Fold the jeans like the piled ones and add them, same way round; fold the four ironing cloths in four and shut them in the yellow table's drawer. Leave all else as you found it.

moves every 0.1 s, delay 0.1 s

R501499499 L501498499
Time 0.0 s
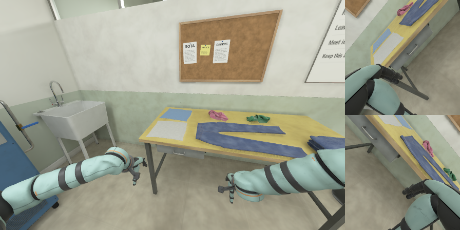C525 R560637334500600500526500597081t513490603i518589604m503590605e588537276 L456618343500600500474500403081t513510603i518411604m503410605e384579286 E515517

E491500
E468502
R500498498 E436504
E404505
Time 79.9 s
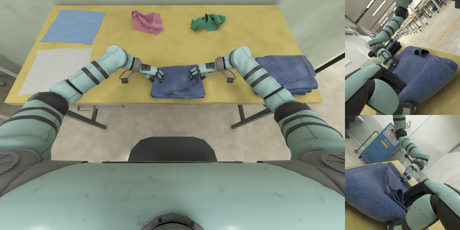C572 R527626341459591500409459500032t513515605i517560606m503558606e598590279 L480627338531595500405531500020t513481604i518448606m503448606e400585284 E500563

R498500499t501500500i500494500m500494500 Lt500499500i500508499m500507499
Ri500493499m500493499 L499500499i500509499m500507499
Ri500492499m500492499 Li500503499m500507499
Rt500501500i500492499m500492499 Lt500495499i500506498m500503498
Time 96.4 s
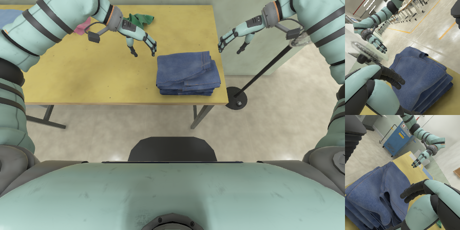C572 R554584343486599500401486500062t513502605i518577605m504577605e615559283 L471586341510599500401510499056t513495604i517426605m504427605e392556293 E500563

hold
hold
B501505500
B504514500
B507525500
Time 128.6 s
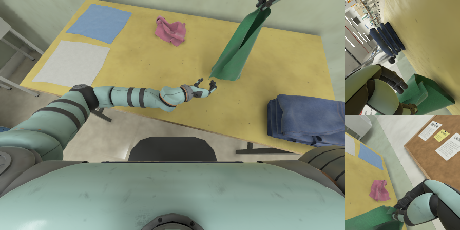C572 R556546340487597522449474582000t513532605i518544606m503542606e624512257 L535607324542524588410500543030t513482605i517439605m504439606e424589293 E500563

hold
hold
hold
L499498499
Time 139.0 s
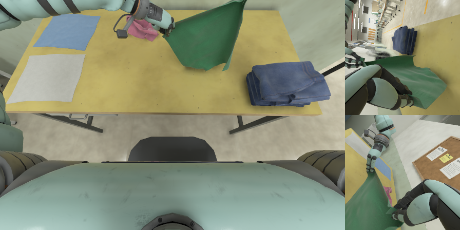C572 R548548355477594527416467543000t513533605i518544606m503543606e619518274 L492573353516586549402507519000t512469606i518458605m503459606e401531300 E500563

R496500507503492498500 L484470511486501496500
R496501506503492498500 L487470510487500496500
R497501505502492498500 L490471509489499497500
R497500504502492499500 L491472509490499497500
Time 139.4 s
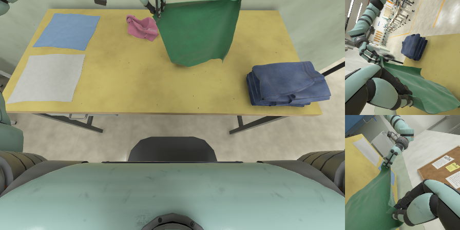C572 R546550358476593527410468530000t513533605i518544606m503543606e616521279 L486560358522593531403517518000t512469606i518458605m503459607e402530300 E500563

R498500504502493499500 L493474509490500497500e514500507
R499501503502494498500 L495478507491499497500e514504508
R500500502 L497487504495499498500
hold
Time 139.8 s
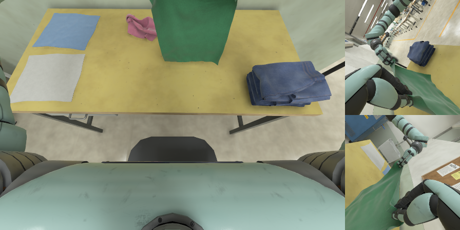C572 R545550361475593527407469520000t513533605i518544606m503543606e614523283 L483550361526595518404524515000t511469606i518458605m503458607e407529302 E500563

L498498498
hold
hold
hold
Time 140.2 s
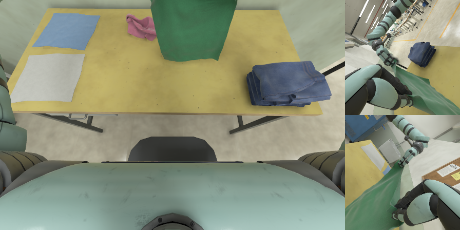C572 R545550361475593527407469520000t513533605i518544606m503543606e613523283 L483550361527595518404524515000t511469606i518458605m503458607e407529303 E500563

hold
hold
hold
hold
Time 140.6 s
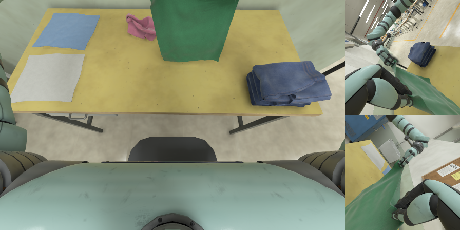C572 R545550361475593527407469520000t513533605i518544606m503543606e613523283 L483550361527595517404524515000t511469606i518458605m503458607e407529302 E500563

hold
hold
hold
hold
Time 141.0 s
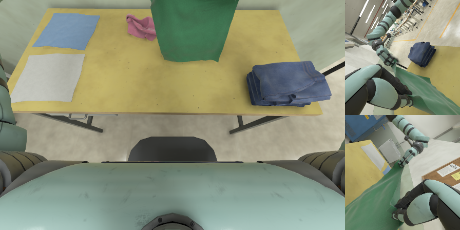C572 R545550361475593527407469520000t513533605i518544606m503543606e613523283 L483550361527595518404524515000t511469606i518458605m503458607e407529303 E500563

hold
hold
hold
hold
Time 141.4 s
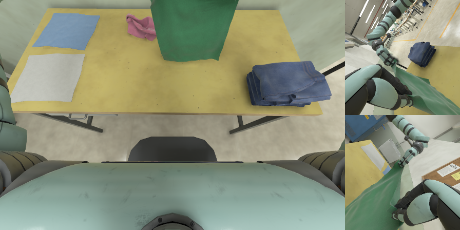C572 R545550361475593527407469520000t513533605i518544606m503543606e613523283 L483550361527595518404524515000t511469606i518458605m503458607e407529303 E500563

hold
hold
hold
hold
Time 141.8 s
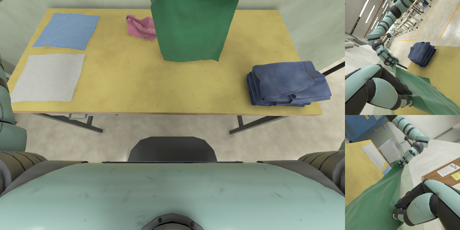C572 R545550361475593527407469520000t513533605i518544606m503543606e613523283 L483550361527595518404524515000t511469606i518458605m503458607e407529302 E500563

hold
hold
hold
R499504490500500499500e503506498 L499505491500499501500e495507498
R497509481e508509493 L499511482e488513495
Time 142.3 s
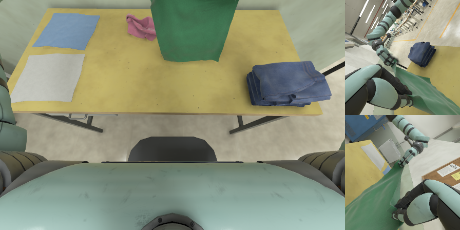C572 R545550360475593527407469520000t513533605i518544606m503543606e613523283 L483550361526595517404524515000t511469606i518458605m503458607e407529302 E500563

R497513477499501499500e509507490 L498514477500499501500e485512494
R498515476499501498500 L498516476500499502500
R498519477 L499519477500499502500
R499521477499500498500 L500521477500499502500
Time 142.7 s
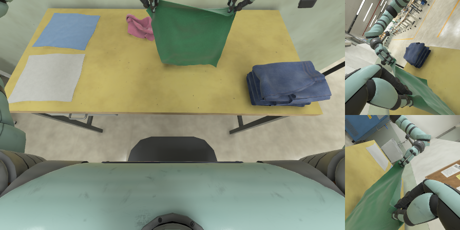C572 R543557351477593527407471520000t513533605i518544606m503543606e618526279 L483557352524595518403522514000t511469606i518458605m503458607e401533300 E500563

R500524477499500497500 L500525477500498502500
R500525477499500497500 L500527476500498502500
R500527476499501497500 L500528476500498502500
R500528476 L500529477500498502500
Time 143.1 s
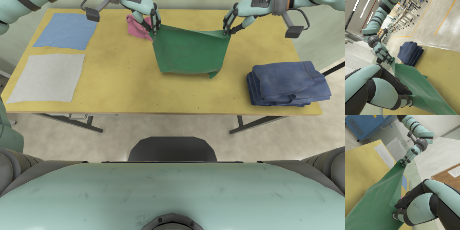C572 R543568342480594526406474521000t513533605i518544606m503543606e622527273 L483568342521596519402519512000t511469606i518458605m503458607e394537296 E500563

R500528477499500498500 L500529476500498502500
R500529477498500497500 L499529476500498502500
R500529476498501497500e502500495 L499529476500498502500
R500528476499501497500 L500529476499498502500
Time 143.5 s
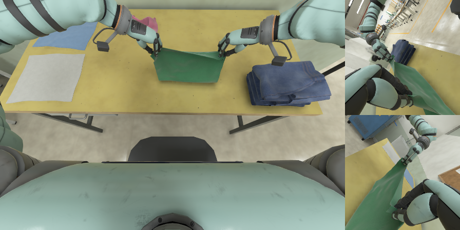C572 R543582332483595525405478522000t513533605i518544606m503543606e624529269 L483581333517597520402516509000t511469606i518458605m503458607e390541292 E500563

R500527477499500498500 L500528476499498502500
R500527477498500498500 L500527477e496507496
R500526478498501498500 L500526478499498501500
R500524479498501498500 L499526478499498502500
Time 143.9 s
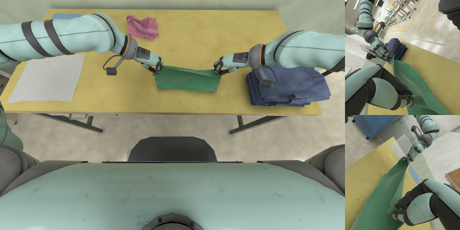C572 R543594323486596523405481523000t513533605i518544606m503543606e625530267 L483594324514597519401513507000t511469606i518458605m503458607e388544290 E500563

R500523480498500498500 L499524479499498502500
R499522481498500498500 L500522481499498501500
R499520483 L500520482m502516490
R500517485499501498500 L500517484499499500500
